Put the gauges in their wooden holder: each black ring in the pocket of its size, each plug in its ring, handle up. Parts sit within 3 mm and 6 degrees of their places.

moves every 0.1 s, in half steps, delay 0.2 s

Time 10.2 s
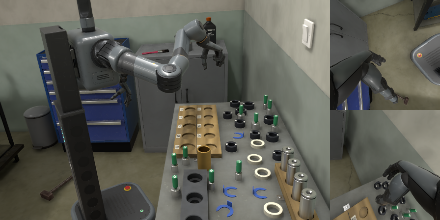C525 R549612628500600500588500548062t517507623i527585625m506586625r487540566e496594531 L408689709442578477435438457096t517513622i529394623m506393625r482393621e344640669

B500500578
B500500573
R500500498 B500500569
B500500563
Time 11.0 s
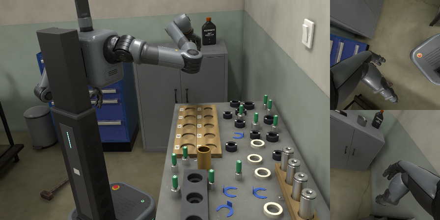C525 R528612690500600500560500580062t517507623i527585625m506586625r487540566e521594582 L366689706456578455458438433096t517513622i529394623m506393625r482393621e324640642

R502500498 L502498500 B500500525
B500500516
R504500497 L502500502500502500500 B500500507
B507500502
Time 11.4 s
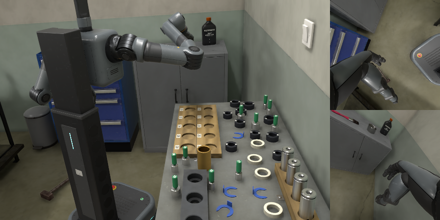C525 R520612702500600500552500586062t517507623i527585625m506586625r487540566e523594595 L357689703461578451465438430096t517513622i529394623m506393625r482393621e321640634

B522500499
R503502504 B537500499
B545500500
R506508511 B544500500
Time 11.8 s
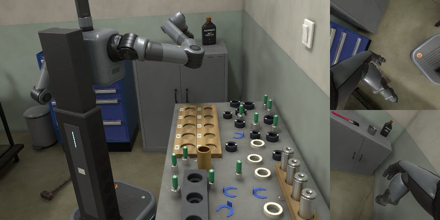C525 R522611706500600501551499586062t517507623i527585625m506586625r487540566e525594600 L359689707461578452465439429096t517513622i529394623m506393625r482393621e323641637

B536500500
B520500500
B505500497
B499500489
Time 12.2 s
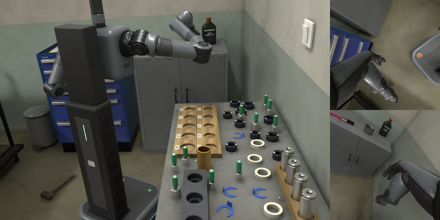C525 R532613724500600500551500586062t517507623i527585625m506586625r487540566e535594615 L369689724460577451465438430096t517513622i529394623m506393625r482393621e332641653

B499500476
R502502502500502500500 B500500463
R506504503 L505500503 B500500452
L504500501 B500500445
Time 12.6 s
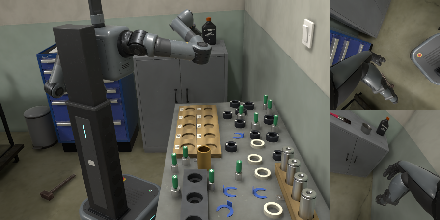C525 R535611717500600500555499583062t517507623i527585625m506586625r487540566e535594612 L373689724459578453462438431096t517513622i529394623m506393625r482393621e334641656

R499498494 B500500437
B500500431
R500500498 B500500426
L502500500 B500500421
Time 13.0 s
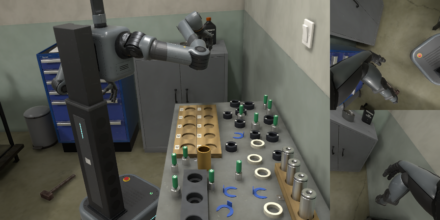C525 R549612693500600500569500572062t517507623i527585625m506586625r487540566e530594592 L390689729451578461450438439096t517513622i529394623m506393625r482393621e339641668

B500500421
B500500422
B500500423
B500500427
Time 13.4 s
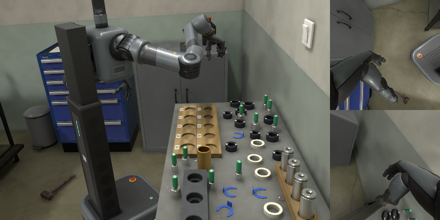C525 R560612658500600500584500554062t517507623i527585625m506586625r487540566e518594564 L413689730443578473438438452096t517513622i529394623m506393625r482393621e349641682

B500500433
B500500442
B500500450
L498500502 B500500460
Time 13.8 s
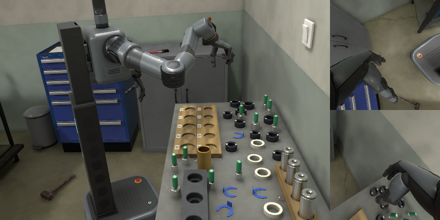C525 R562612625500600500594500535062t517507623i527585625m506586625r487540566e501594541 L434689726439578486429438467096t517513622i529394623m506393625r482393621e362641693

R500498502 B500500471
R501500504 B500500483
R501500506 L498500502
hold
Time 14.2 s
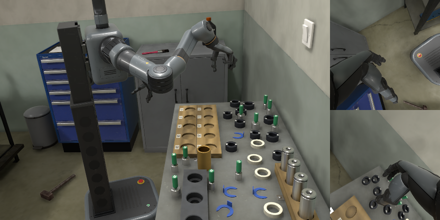C525 R560612608500600500597500525062t517507623i527585625m506586625r487540566e489594530 L444689722438578493426438475096t517513622i529394623m506393625r482393621e370641699

L498500500
hold
hold
R502500498
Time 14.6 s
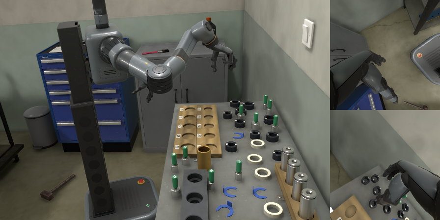C525 R560612608500600500597500524062t517507623i527585625m506586625r487540566e488594530 L445689723438578493426438475096t517513622i529394623m506393625r482393621e371641699

R504498487500502500500
R508498471500504500500
R517508445500508500500
R526520424500512500500
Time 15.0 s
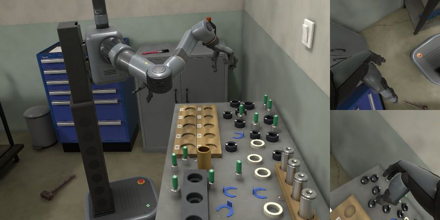C525 R561612606500600500597500523062t517507623i527585625m506586625r487540566e488594530 L444689723438578493426438475096t517513622i529394623m506393625r482393621e371641699

R530528411500516500500
R531532407500516500500
R531536407500514500500
R530538409498514500500
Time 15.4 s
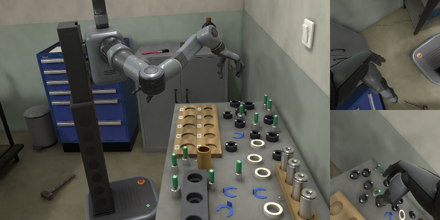C525 R567616590500600501599500514062t517507623i527585625m506586625r487540566e481593524 L444689722438578493426438475096t517513622i529394623m506393625r482393621e371641699

R530538409498516500500
R530538411500516500500
R530540411500514500500e482498490
R530540409498514498500
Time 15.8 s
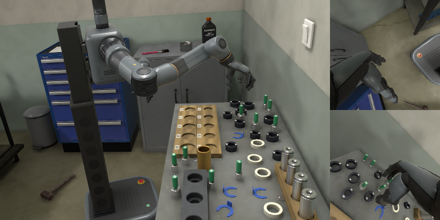C525 R573624570500600501600500503062t517507623i527585625m506586625r487540566e474592519 L444689722438578493426438475096t517513622i529394623m506393625r482393621e371641699

R530538409498514498500
R530538411500514500500
R530538411500516500500
R530538411498516500500
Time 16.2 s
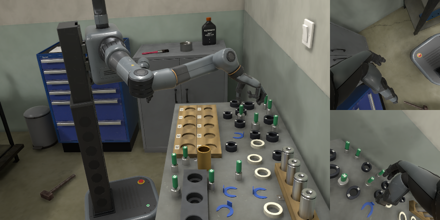C525 R580633550500600500600500492062t517507623i527585625m506586625r487540566e471593518 L444689722438578493426438475096t517513622i529394623m506393625r482393621e371641699

R532540409498514498500
R530540411500514498500
R530542411500516500500
R530540413498514500500
